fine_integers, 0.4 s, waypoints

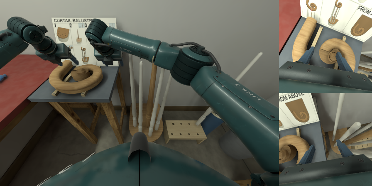R 584 134 773, 56 0 -83, 0 -100 0, 72. L 585 377 778, 55 8 -83, 15 -99 1, 72. Base. Head 0 46. Camera 110 0 1037, 70 0 -72, 0 -100 0
58443,13357,77291,30014,73,9192,7164,58536,37708,77847,-29613,-2282,-9053,7200,0,0,0,0,7983

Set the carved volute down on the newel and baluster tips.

58450,13320,77315,30026,77,9186,7164,58526,37691,77834,-29602,-2276,-9066,7200,1,779,-1,2,7981
